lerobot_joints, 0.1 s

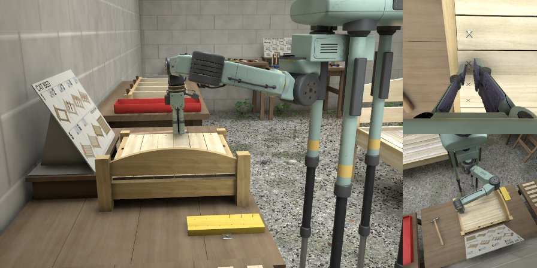R joints -30 103 89 112 -104 -86 -82, 624 -202 112, -3 1 -100, 0 100 1, 16. Torso joints 598. Base. Camera 645 1261 489, -7 -96 -26, -100 8 -1
{"j1.pos": -30.3, "j2.pos": 103.3, "j3.pos": 89.4, "j4.pos": 112.5, "j5.pos": -104.3, "j6.pos": -86.3, "j7.pos": -81.9, "grip.pos": 13, "t1.pos": 597.5, "forward.pos": 0.0, "left.pos": 0.0, "turn_left.pos": 0.0}

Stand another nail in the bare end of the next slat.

{"j1.pos": -30.3, "j2.pos": 103.6, "j3.pos": 89.0, "j4.pos": 112.4, "j5.pos": -104.6, "j6.pos": -86.6, "j7.pos": -81.9, "grip.pos": 13, "t1.pos": 597.8, "forward.pos": 0.0, "left.pos": -0.1, "turn_left.pos": 0.0}
